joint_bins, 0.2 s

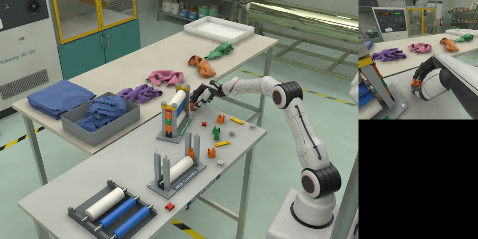R joints 35 42 74 59 25 -35, 829 -372 38, 52 35 -78, 66 -74 11, 20, tips 21 44 176, 34 86 178, 9 85 178, -14 57 94, -30 55 84. Torso joints 388. Base. Camera -46 1205 1103, 44 -71 -54, -85 -53 0

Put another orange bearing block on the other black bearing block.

128 126 127 122 129 134 5 129 140 123 127 122 126 128 122 125 128 128 126 128 128 126 128 128 128 128
